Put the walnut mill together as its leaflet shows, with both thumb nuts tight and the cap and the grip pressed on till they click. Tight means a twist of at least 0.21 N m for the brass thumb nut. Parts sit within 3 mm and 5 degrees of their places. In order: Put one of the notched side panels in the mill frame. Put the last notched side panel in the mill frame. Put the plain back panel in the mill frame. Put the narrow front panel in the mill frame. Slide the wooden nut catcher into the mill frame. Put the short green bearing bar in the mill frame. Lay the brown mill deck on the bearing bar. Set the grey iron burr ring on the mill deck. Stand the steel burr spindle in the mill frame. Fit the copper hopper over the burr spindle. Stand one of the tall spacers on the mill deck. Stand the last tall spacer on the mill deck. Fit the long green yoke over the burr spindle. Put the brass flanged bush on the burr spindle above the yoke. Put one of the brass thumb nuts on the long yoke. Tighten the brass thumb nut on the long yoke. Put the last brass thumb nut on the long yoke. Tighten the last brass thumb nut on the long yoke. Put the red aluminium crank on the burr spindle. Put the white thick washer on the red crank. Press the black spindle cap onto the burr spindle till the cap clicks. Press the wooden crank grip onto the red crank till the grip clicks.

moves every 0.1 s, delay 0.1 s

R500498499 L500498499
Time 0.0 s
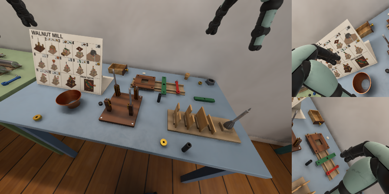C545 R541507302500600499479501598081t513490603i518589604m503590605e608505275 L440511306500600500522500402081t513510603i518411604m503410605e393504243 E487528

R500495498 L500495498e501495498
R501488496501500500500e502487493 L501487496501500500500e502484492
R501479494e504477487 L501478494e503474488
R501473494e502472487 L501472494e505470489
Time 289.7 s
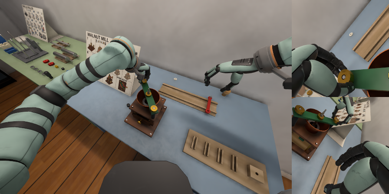C553 R563562309500600500423500564038t512514604i518564605m504564605e633543250 L499581336500600499441499419020t513478604i518445605m503447605e419566298 E500543

L499499498500546500500t500485496i500511497m501506498e511508501
L499499498500547500500
L499499499500547500500m501506497
L499499499501546499500
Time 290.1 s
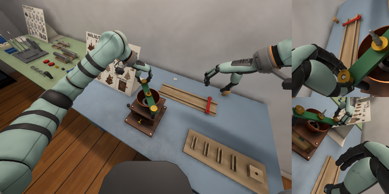C553 R563562309500600500423500564038t512514604i518564605m504564605e633543250 L499582336499600498401499486019t513478604i517445605m503447606e423569298 E500543

L499499498501546499500
L499498498500546500500e534480510
L499498499500543501500
L499498499501537500500
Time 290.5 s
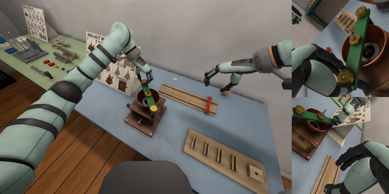C553 R563562309500600500423500564038t512514604i518564605m504564605e633543250 L499582336500600499416501554019t513478604i518445605m504447605e434563302 E500543

L499498498501526500500
hold
L499498499500502501500t500490498i500507498m500504499
L498498499t499488497i500508498
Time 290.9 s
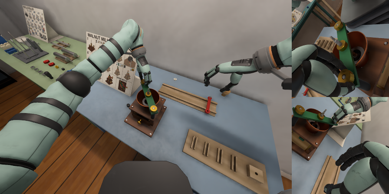C553 R563562309500600500423500564038t512514604i518564605m504564605e632543250 L499582336500600499443501582019t514478604i518445605m504447605e443556304 E500543

Lt499487496i500510497m500505498
Lt500493499i500505499m500503499
Lt501500500i499500500m500501500
Lt500501500i500499500m500499500
Lt500502500i500498500m500498500
Lt500502500i500498500m500498500
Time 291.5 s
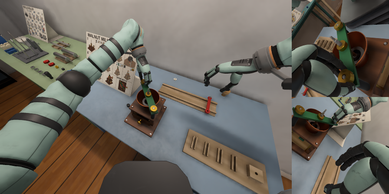C553 R563562309500600500423500564038t512514604i518564605m504564605e633543250 L499582336499600499443500582022t514479605i518443606m503445606e443555304 E500543

Lt500503500i500498500m500497500
Lt500505500i500495500m500491499
Lt499504500
Lm500495500
hold
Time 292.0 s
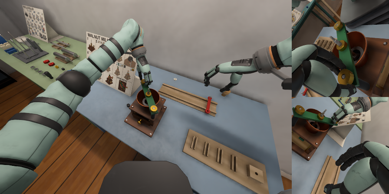C553 R563562309500600500423500564038t512514604i518564605m504564605e633543250 L499582336499600499443500582033t514483605i518438606m503438605e443555304 E500543

hold
hold
L499499498500493500500
L499499498500480500500
L499498499500468500500
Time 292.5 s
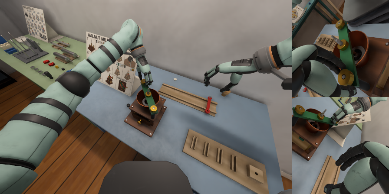C553 R563562309500600500423500564038t512514604i518564605m504564605e632543250 L499582336499600499436500577035t513484605i518437606m503437606e442556304 E500543

L498498499501460500500e473525493
L498499499501457499500
L499499499500455499500
L499498499500455499500
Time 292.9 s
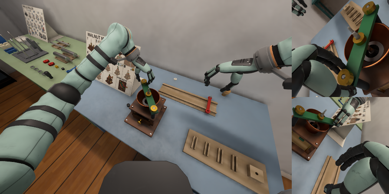C553 R563562309500600500423500564038t512514604i518564605m504564605e633543250 L499581336499600499403499525035t513484605i518437606m503437606e430565301 E500543

L499499498500456499500e479509491
L499499498500456499500
L499498499500455500500e488498497
L499499499500458500500
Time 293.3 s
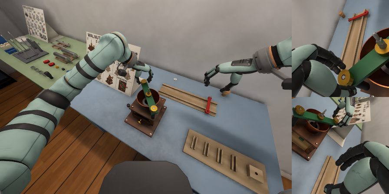C553 R563562310500600500423500564038t512514604i518564605m504564605e633543250 L499582336500600499409499458035t513484605i518437606m503437606e420569298 E500543

L499499499500464499500
L500498499500475499500
L499498499500488500500
hold
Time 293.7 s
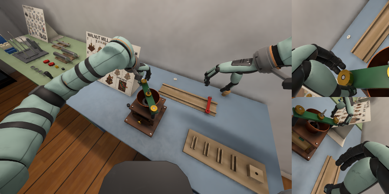C553 R563562309500600500423500564038t512514604i518564605m504564605e633543250 L499582336501600499438500422035t513484605i518437606m503437606e418565298 E500543

hold
hold
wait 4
Lt500494500i500506500m500506500
hold
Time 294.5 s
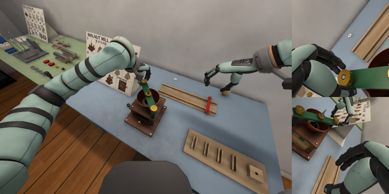C553 R563562309500600500423500564038t512514604i518564605m504564605e633543250 L499581336500600499438499421035t513484605i518437606m503437606e418565298 E500543

Lt500494500i500507500m500506500
Lt500495500i500507500m500506500
Lt499500500i500507500m500506500
Li500502499m500506499
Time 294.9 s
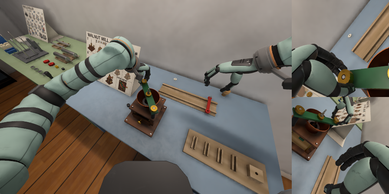C553 R563562309500600500423500564038t512514604i518564605m504564605e633543250 L499581336500600499438499421023t513480605i518444606m503444606e418565298 E500543

Lt500495499i499506499m500502499
Lt501485496i499510497m500503498
Lt502477493i499514495m500505497
Lt502482495i499512496m500505498
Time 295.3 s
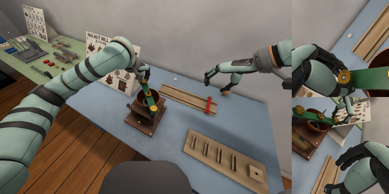C553 R563562309500600500423500564038t512514604i518564605m504564605e633543250 L499582336500600499438499421021t512479605i518445606m503446605e418565298 E500543

L498498499500506500500
L499498499500517500500
L499498499500527500500i500513496
L498498499500534500500e504511498
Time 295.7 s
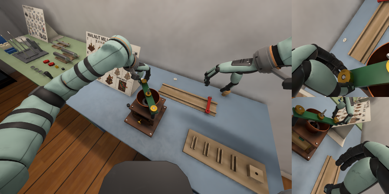C553 R563562309500600500423500564038t512514604i518564605m504564605e633543250 L499582336500600499426499433020t514478604i517445606m503447605e418566298 E500543

L499499498500537500500t500484496
L499499498500538499500t499483495i499515495
L499498498500538499500t498485496i499513496
L499498498500538500500t498483495i499515495
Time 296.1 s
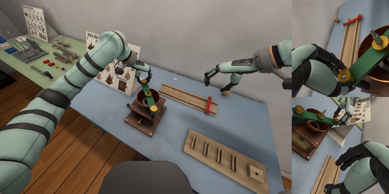C553 R563562309500600500423500564038t512514604i518564605m504564605e633543250 L499582336500600499403500476019t515477604i518444606m503447605e420568298 E500543

L499498498501538500500t498481494i500517494m501505498e524493508
L499498498501538500500t497483495i500516495m501504498
L499498498500539500500t496482494i500517494m501504498
L498498497500539500500t495479493i499518494m501505498
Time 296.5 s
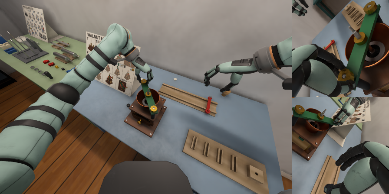C553 R563562309500600500423500564038t512514604i518564605m504564605e633543250 L499582336500600499408500540018t517477604i517444606m503448605e429565301 E500543

L498498497501536501500
L498498498501531501500m501504499
L497498498501522500500t493479492i501519493
L497498497501510500500t490480492m501502499
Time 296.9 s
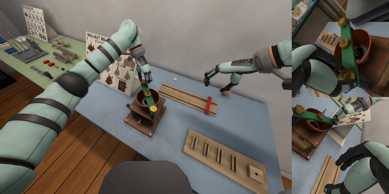C553 R563562309500600500423500564038t512514604i518564605m504564605e632543250 L499582336500600499435501576017t519476605i515444606m503449604e440557303 E500543

L496498497500503501500
Lt488480492i502518494
hold
Lt494490497i501510497m500501499
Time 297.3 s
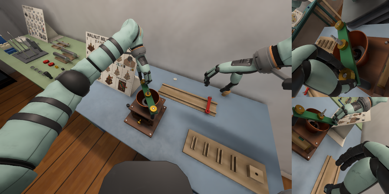C553 R563562309500600500423500564038t512514604i518564605m504564605e632543250 L499582336500600499442501582018t519476604i517443606m503449605e442555304 E500543

Lt501500500i498501500m500501500
Lt502501500i497499500m501500500
Lt501502500i498499500m501499500
Lt500502500i499499500m501498500
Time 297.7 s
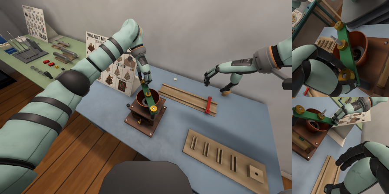C553 R563562309500600500423500564038t512514604i518564605m504564605e632543250 L499581336500600499443501582020t520478604i517441606m502448605e442555304 E500543

Lt499503500i499498500m501497500
Lt497508500i500493499m501488500
Lt495506500i501495499m501488499
Lt495504500i501497499
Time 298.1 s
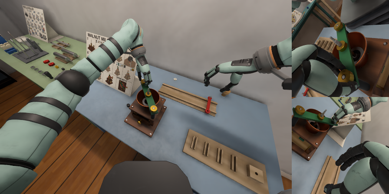C553 R563562309500600500423500564038t512514604i518564605m504564605e633543250 L499581336500600499443501582030t518482604i516437606m503441605e442555304 E500543

L500499499t496501500i501500500m500497500
L500499499501493500500i501501500m500501501
L499499498501481500500
L498498498500469500500t499500500m500502500
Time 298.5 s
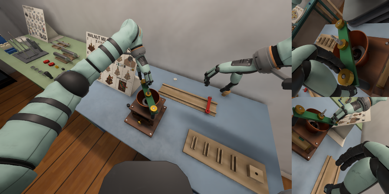C553 R563562309500600500423500564038t512514604i518564605m504564605e632543250 L499582336500600500436500577036t514485604i517436606m504435605e441556304 E500543

L498498499500461500500m500501500e474523493
L498499499500458500500
L499499499500457499500
L499498499500460499500
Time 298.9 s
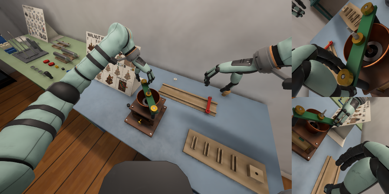C553 R563562309500600500423500564038t512514604i518564605m504564605e633543250 L499582336499600499404499528036t513485604i518437606m504437605e430564301 E500543

L499498499500465499500e483509493
L499499499500476499500
L499499498500489499500
hold
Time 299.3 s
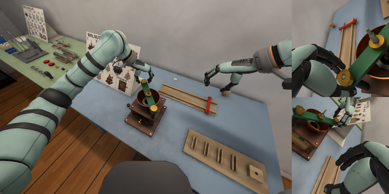C553 R563562309500600500423500564038t512514604i518564605m504564605e633543250 L499582336500600499401500483036t513485604i518437606m504437605e421568298 E500543

hold
Lt500497500i500503500m500503500
Lt500495500i500506500m500505500
Lm500505500
Lt500496500i500506500m500505500
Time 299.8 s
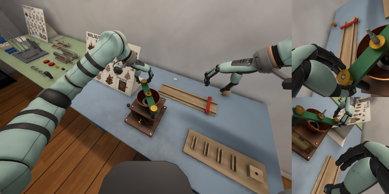C553 R563562309500600500423500564038t512514604i518564605m504564605e633543250 L499582336500600499402500482029t513482604i518440606m504440605e421568298 E500543

Lt500496500i500506500m500505500
Li500502500m500505500
Lt500496500m500505500
Lt500495499i500506498m500502499
Lt501483495i500514496m500505498
Lt502478492i499517494m500507496
L499498499500502500500m500507497
L499498499500510500500t502478492i499518494m500508497
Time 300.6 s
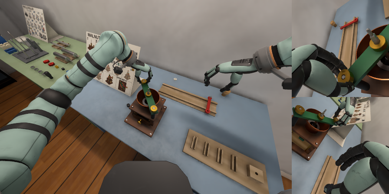C553 R563562309500600500423500564038t512514604i518564605m504564605e633543250 L499582336500600499402500483020t513477604i518444606m503446605e421568298 E500543

L499498499500520500500
L499498499500527500500t501478492i500519493
L499498498500532500500t499476491i499521493
L499498498501534500500t497479493i498518494m501506498
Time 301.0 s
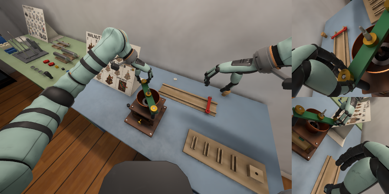C553 R563562309500600500423500564038t512514604i518564605m504564605e633543250 L499582336500600499400500509018t517477604i519445606m502447605e425567299 E500543

L498498498501534500500t495476491i498519493m501507497
L498499499500533501500t494474489i499521492m501508497
L499499500500533501500t493473488i500522490m501508496
L499498500500530500500t490474489
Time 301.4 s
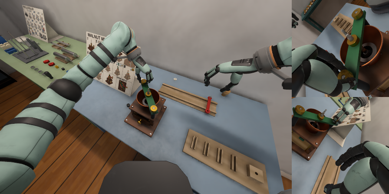C553 R563562309500600500423500564038t512514604i518564605m504564605e633543250 L499582336500600499418500557015t522474604i517445606m502448604e434561303 E500543

L499498499500524500500t488476489i496521491m502508497
L499498499501514501500t486478490m502509496
Lt492478490i497519492m502508497
hold
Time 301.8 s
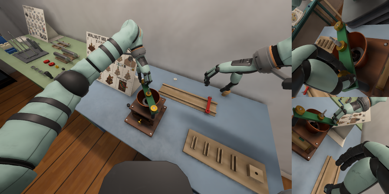C553 R563562310501600500423500564038t512514604i518564605m504564605e633543251 L499582336500600499442501582011t523470603i515447605m503447605e442555305 E500543

hold
Lt496480490
Lt494487495i497512495m501505498
Lt492503501i497500499m501496500
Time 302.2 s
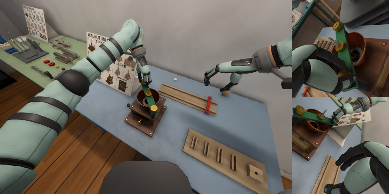C553 R563562310500600500423500564038t512514604i518564605m504564605e633543251 L499582336500600500443500582009t525470602i521449605m503446605e442555305 E500543

Lt492515502i497489500m501490500
Lt491517502i498487500m500490500
Lt489518501i498488500m500492500
L500498499t491509500i499494500m500497500
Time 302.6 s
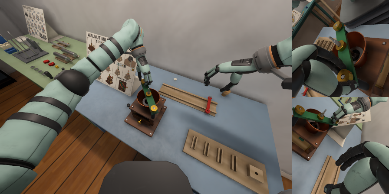C553 R563562310500600500423500564038t512514604i518564605m504564605e633543250 L499582337500600500443500582032t518482604i518438605m504437605e442554304 E500543

Lt496502500i500499500
Lt499498500
hold
Li500501500
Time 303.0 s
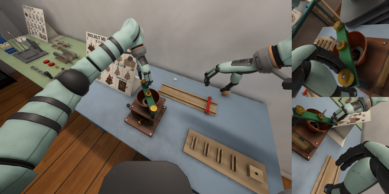C553 R563562309500600500423500564038t512514604i518564605m504564605e633543250 L499581336499600500443500582039t513487604i518435605m504436605e442554304 E500543

hold
hold
R507511503500499500500t500502500i500498500m500498500 L499489498
R515524507500497500500t500504500i500496500m500495500 L496480497500499500500
R521533510500496500500i500496500 L484482490500493500500
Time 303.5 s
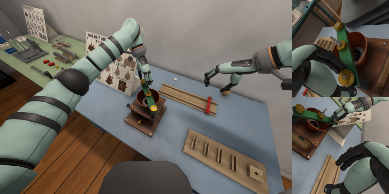C553 R564564310500600500423500563038t512514604i518564605m504564605e633544249 L499580336499600500443500582037t513486604i518436605m504436605e442553304 E500543

R524537512500495500500t500500501i500500501m500501500 L470488482500486499500e455514495
R524539513500495499500t501504500i500497500m500499500 L459494477500482499500e444521488
R523539513500496499500t500501500i500499500 L454499475499480500500e441520482
R524539512501496499500t500504499i500496499 L454501474499479500500e443518476
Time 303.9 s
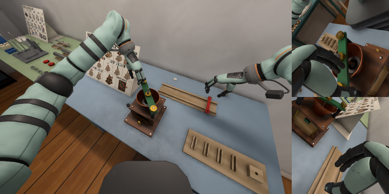C553 R575581316499600499418500558032t513517605i518561606m504562605e633557246 L488574330500600501429499570037t513486604i518436605m504436605e424557302 E500543

R526540512501495499500t501509498i500493498m500496499 L455502474499479499500
R526540513500495499500t500500501i500501500m500499500e491530503 L455501474499480499500
R524539513500496499500t500498501i500502501e489528506 L454502474499480500500
R522534512500496499500i500504501e490523506 L454502475499479500500
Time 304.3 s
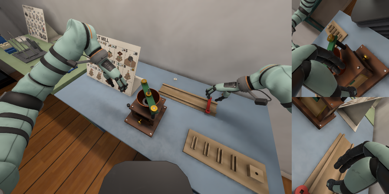C553 R587599322499600500415499552021t513523603i518556604m504558605e631571245 L468575319501600501410500545037t513486604i518436605m504436605e400563289 E500543

R518527509500496499500 L456501475499480500500
R509516505m500501500 L461501477499482500500
L468501481499485500500
L481500489499492501500
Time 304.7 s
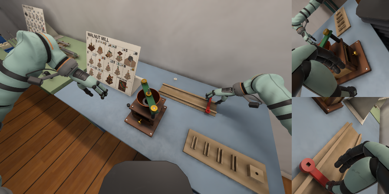C553 R594611326499600499412499547028t513519605i518559605m504559605e628578247 L450576309501600501401501516037t513486604i518436605m504436605e381564269 E500543

R500498499 L493499496
hold
hold
hold
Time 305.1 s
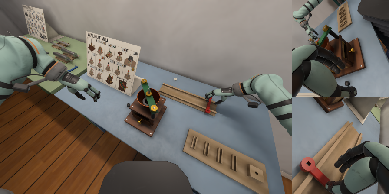C553 R594612326500600499412500548028t513519605i518560605m504560605e628578247 L445577306500600500400500509037t513486604i518436605m504436605e377563263 E500543

hold
R500497499
hold
L500499499
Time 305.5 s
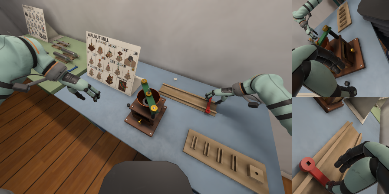C553 R594611326500600500412500548028t513519605i518560605m504560605e628578247 L445577306500600500400500509037t513486604i518436605m504436605e377563263 E500543

hold
hold
R500507499
R500516499501500500500
R500519499
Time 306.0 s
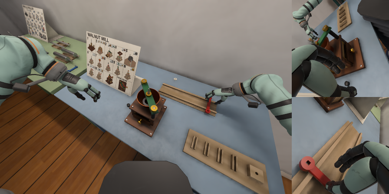C553 R595612326500600500412500548028t513519605i518560605m504560605e628579247 L445577306500600500400500509037t513486604i518436605m504436605e377563263 E500543

R500518499
R500510499
R500502499
hold
